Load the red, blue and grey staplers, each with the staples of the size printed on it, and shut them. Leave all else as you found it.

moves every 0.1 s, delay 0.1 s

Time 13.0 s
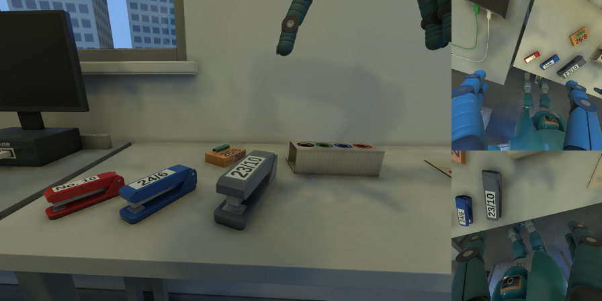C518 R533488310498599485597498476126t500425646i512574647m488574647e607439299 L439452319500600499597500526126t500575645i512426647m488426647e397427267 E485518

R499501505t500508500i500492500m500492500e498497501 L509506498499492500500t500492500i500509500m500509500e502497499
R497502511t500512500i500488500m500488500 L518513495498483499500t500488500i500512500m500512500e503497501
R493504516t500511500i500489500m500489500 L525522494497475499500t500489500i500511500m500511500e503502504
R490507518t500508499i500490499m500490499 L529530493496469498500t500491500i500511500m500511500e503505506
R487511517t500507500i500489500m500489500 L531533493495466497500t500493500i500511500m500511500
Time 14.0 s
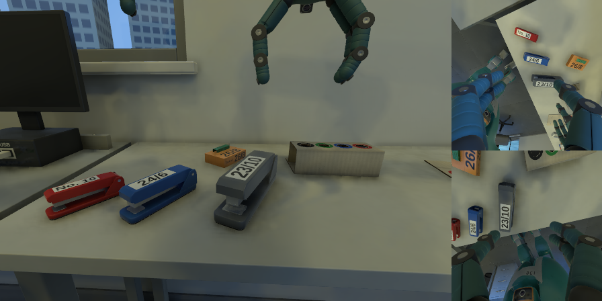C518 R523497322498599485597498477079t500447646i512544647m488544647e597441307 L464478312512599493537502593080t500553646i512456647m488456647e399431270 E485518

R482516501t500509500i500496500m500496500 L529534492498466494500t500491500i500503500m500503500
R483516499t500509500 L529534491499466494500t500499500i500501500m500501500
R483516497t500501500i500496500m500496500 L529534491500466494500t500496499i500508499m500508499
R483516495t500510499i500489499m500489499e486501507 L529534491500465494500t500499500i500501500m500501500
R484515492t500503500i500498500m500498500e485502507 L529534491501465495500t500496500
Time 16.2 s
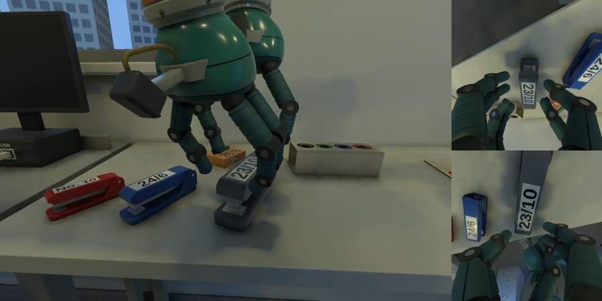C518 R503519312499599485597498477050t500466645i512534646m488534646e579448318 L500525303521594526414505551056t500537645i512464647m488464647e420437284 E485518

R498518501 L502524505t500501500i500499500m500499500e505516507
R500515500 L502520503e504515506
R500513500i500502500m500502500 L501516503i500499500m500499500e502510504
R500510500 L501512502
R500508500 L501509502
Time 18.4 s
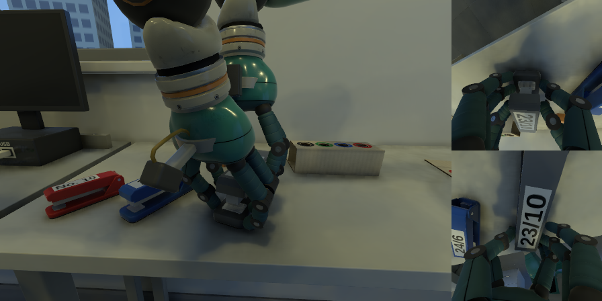C518 R502529313499599486597498477041t500473646i512538647m488525648e576454320 L501538306522594527414505551039t500528645i512472646m488475646e423446288 E485518

Rt500507499m500485498
R500501500t500510498m500486497 L501500499500500500500
Rt500512497
Rt500515495
Rt500516494
hold
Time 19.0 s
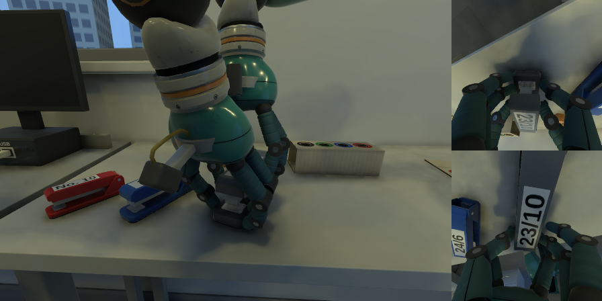C518 R502529313499599486597498477040t500474646i512539647m488523649e577454320 L501538306522594527414506551038t500529645i512472646m488475646e423446288 E485518

Lm500509498
R500501500500500500500
Li500515496m500506499
R501500500
R501498500
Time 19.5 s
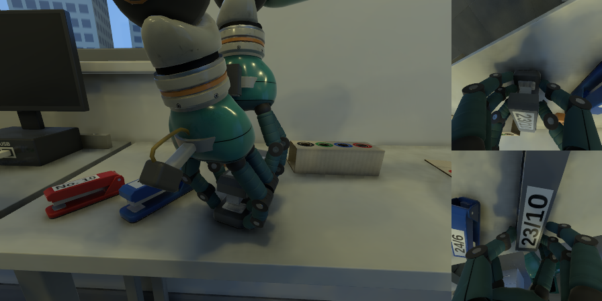C518 R502529313499599485597498477039t500476645i512539647m488525649e576454320 L501538306522594527414505551037t500528645i512472646m488477645e423446288 E485518

R500496500e500494500
R500493501
R501486502
R502479504500500500500 L500502500
R503474507500499500500
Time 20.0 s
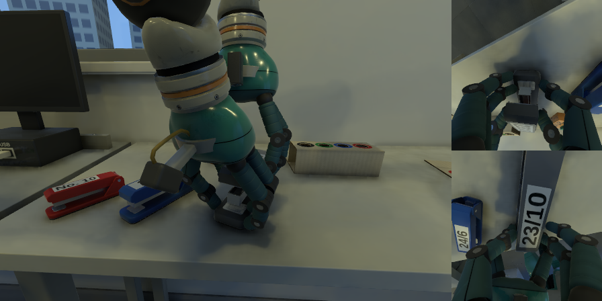C518 R503525313499599486597497477038t500477645i512539647m488526650e577452319 L501538306522594527414505551037t500528645i512471647m488477645e423446288 E485518

R504472511
R506473514
R507474517500499500500
R508477520
R510479522500499500500
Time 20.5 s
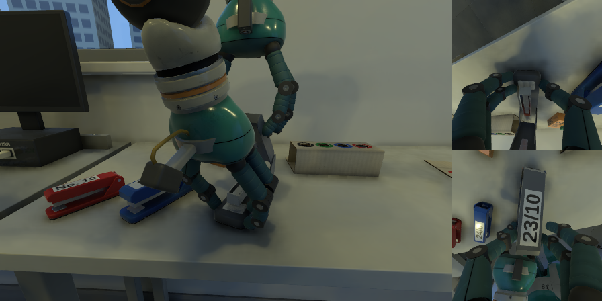C518 R506511320500599485598497479038t500478645i512539647m488526650e580446317 L501538306522594527414506551037t500528645i512472647m488477645e423447288 E485518

R511482524
R512486525e506494496
R512490527e504495497
R513493528
R513497528
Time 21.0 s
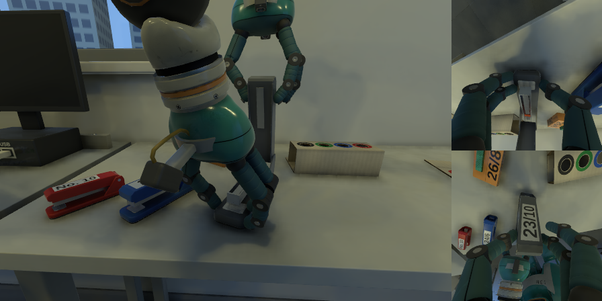C518 R512502333500599485598497479038t500478644i512539647m488527650e583444315 L501538306522594527414506550037t500528645i512472647m488477645e423447288 E485518

R513500528
R510503523
R507504517
R504503509
hold
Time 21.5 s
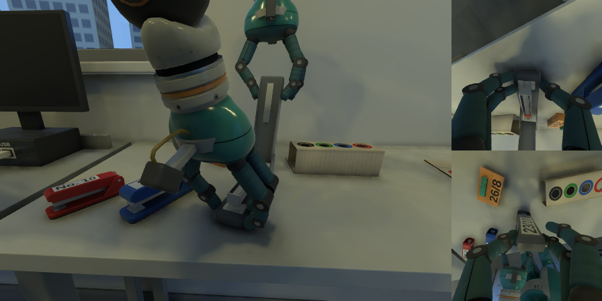C518 R517503345500599485598497480038t500478644i512539647m488527650e583445316 L501538306522594527414506550037t500528645i512472647m488477645e423447288 E485518

hold
hold
L500500500500500500500
hold
hold
Li500517495m500505500
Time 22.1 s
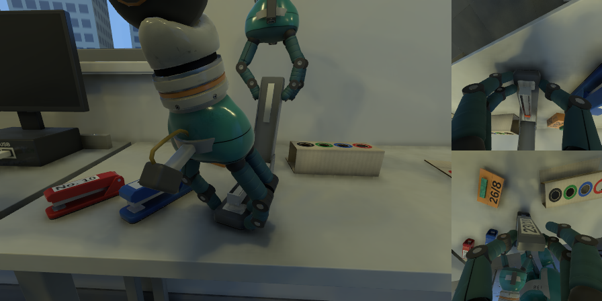C518 R518503346500599485598497480038t500478644i512539647m488527650e583445316 L501538306523594527414507550037t500528645i512471647m488477645e423447288 E485518

Rt500499501m500489498 Lt500490498i500510498m500503500
R500500500500500501500t500499500m500498500 Lt500498500i500502500m500501500
Ri500501500m500501500 Lt500501500i500499500m500499500
R500501500t500500499i500503500m500503500 Lt500502500i500498500m500497500
Rt500498499i500505500m500504499 Lt500503499i500497499m500496500
Rt500492500i500507500m500507498 Lt500506500i500494500m500490501
Rt500484501i500509500m500514498 Lt500510500i500491500m500485501
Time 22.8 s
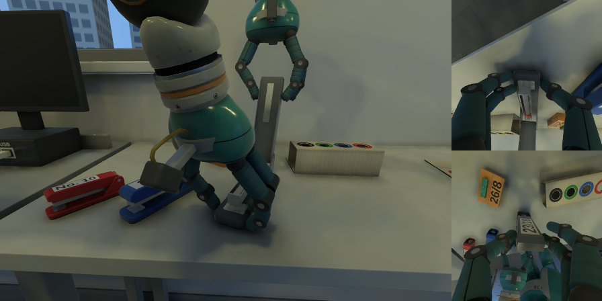C518 R518503346499599485598498480043t500475644i512541647m488529650e583445316 L501538306523594527414506550042t500531645i512468647m488475645e423447288 E485518

Rt500484501i500505500m500510498 Li500493500m500488501
Rt500491500i500500499m500505498
Rt500499500i500496500m500500499
Ri500494500
Ri500494500m500499500
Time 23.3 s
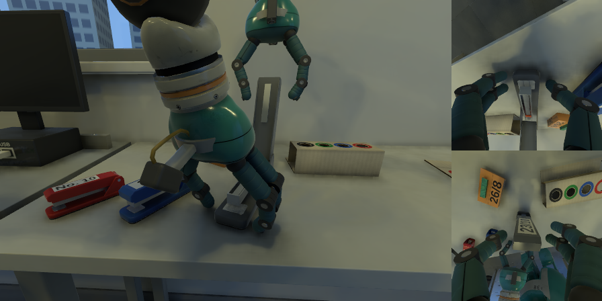C518 R518503346499599485598498480067t500459645i512546647m488540647e583445316 L501538306522594527414506550063t500540645i512460647m488461646e423447288 E485518

Ri500494500
hold
R498497496 L499498499
R494491487 L497492494500501501500
R488486475 L495485491
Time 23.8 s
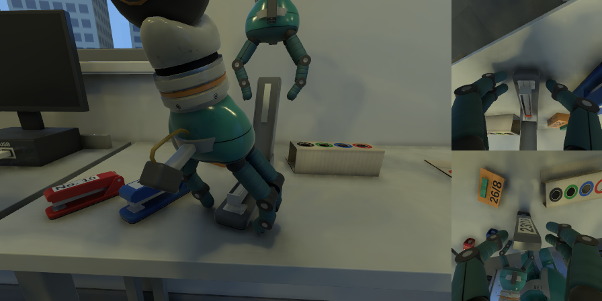C518 R517502344499599485598498479062t500460645i512539647m488539647e583445315 L501538306522594527414506550063t500541645i512460647m488461646e422445287 E485518

R483485462500501500500 L492476492500501501500
R478488455500502500500 L486473496500502501500e484479488
R471493455500503500500 L478476499500503500500e476480484
R464500460500503500500 L471482501500503500500e470485482
R458510468500503500500 L467487502500503500500
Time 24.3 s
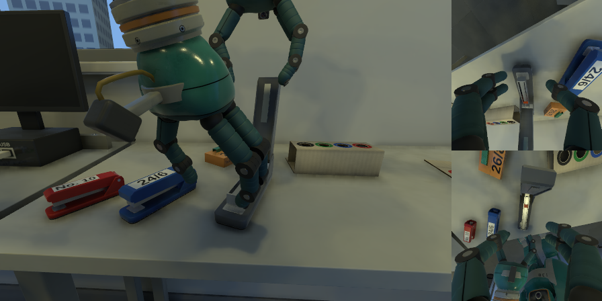C518 R507496325498599486597498477062t500460645i512539647m488539647e581441315 L495526303522594527415505553063t500541645i512460647m488461646e415437283 E485518

R456519477500503500500 L466492503499503500500
R456529486499503500500e457508510 L465497502499503500500
R458534494500503500500 L465499502
R461538499500503501500 L465503502500502500500e472502479
R466539502500503501500 L468507502500503501500
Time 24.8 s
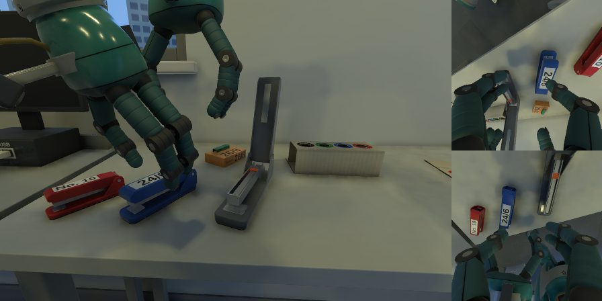C518 R484508314498599486596498472061t500460645i512539647m488539647e560443320 L476522304524594525418505557063t500541645i512460647m488461646e397436271 E485518

R474533504 L477510502
R483523504 L486510501500501500500
R493511503 L494505501500501500500
R499503501
hold
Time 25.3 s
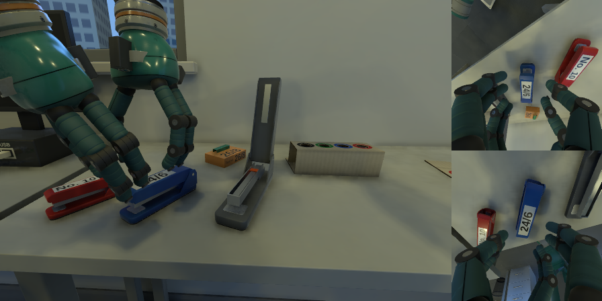C518 R471523315497599485595498469061t500460645i512539647m488539647e547452322 L465527305524594524420505560063t500541645i512460647m488461646e389439265 E485518

hold
R500500500500501500500
hold
hold
R499504500t500505500i500495500m500495500 L501506501t500495501i500505500m500505501
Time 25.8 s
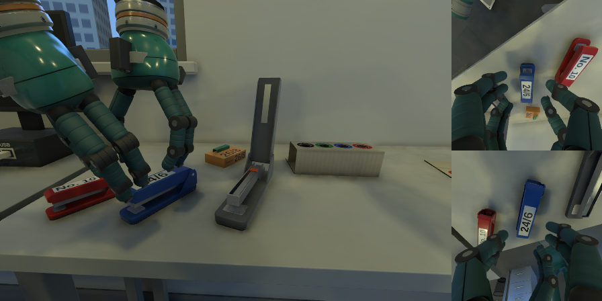C518 R471523315497599486595498468061t500460645i512539647m488539647e548452322 L465527305524594524420505560063t500541645i512460647m488461646e389439265 E485518

R498509500 L503512503
R498514501t500505500i500495500m500495500 L504517504t500495500i500505500m500505500
R498515501t500503500 L505518505t500495500i500505500m500505500
R499513500t500512498i500491498m500491498 L504516504t500499500i500501500m500501500e507507509
R500510500t500504499i500497499m500496499 L503513503t500492499i500506499m500506499
